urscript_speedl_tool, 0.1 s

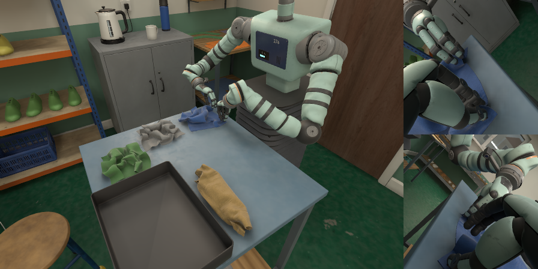R 42 552 959, 24 89 -40, 46 -46 -76, 38, tips 13 14 105, 17 64 106, 3 65 105. L 91 557 857, -1 100 1, 57 2 -82, 0, tips 13 -29 105, 18 -40 105, 6 -40 106. Base. Camera 576, -1 60 80, 100 1 0

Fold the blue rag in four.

speedl(in_tool([0.000, 0.000, 0.000, 0.00, 0.00, 0.00]), a=5) # right
rq_move(126) # right
set_thumb([0.000, 0.000, 0.000]) # right
set_index([0.000, 0.000, 0.000]) # right
set_middle([0.000, 0.000, 0.000]) # right
speedl(in_tool([0.014, 0.098, -0.005, -0.05, 0.00, 0.11]), a=5) # left
rq_move(255) # left
set_thumb([0.000, 0.000, 0.000]) # left
set_index([0.000, 0.000, 0.000]) # left
set_middle([0.000, 0.000, 0.000]) # left
set_base([0.000, 0.000, 0.00])
